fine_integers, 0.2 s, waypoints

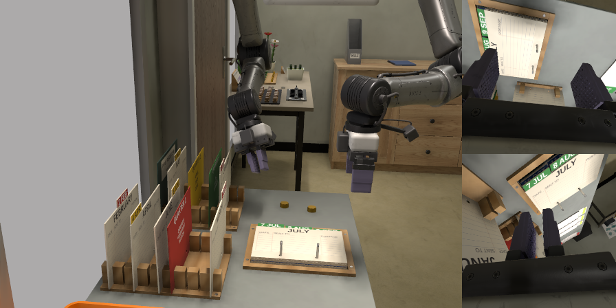R 252 -144 148, 51 27 -82, 16 90 39, 13. L 472 69 216, 0 0 -100, 100 -3 0, 94. Camera 1449 -102 593, -94 -9 -32, -10 100 0
25176,-14411,14840,3605,25823,4767,1332,47173,6896,21621,-22492,-21909,52,9400

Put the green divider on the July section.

24643,-17181,17426,2791,27313,3562,1332,47174,6873,21618,-22491,-21908,53,9400
